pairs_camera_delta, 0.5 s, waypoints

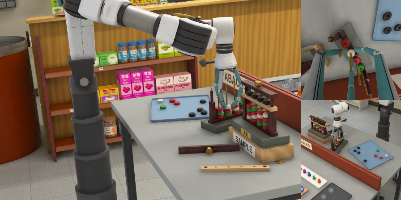R 285 20 1796, 8 96 27, 49 -28 83, 24, tips 0 -18 199, 16 8 199, -17 12 200. Base. Camera 1468, -8 -96 -28

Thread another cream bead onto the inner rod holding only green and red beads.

position x=-2 y=-26 z=-8 grip=+17 thumb thumb_x=+0 thumb_y=-9 thumb_z=+0 index index_x=+9 index_y=+6 index_z=+0 middle middle_x=-7 middle_y=+3 middle_z=-1 | base forward=+0 left=+0 turn_left=+0.0
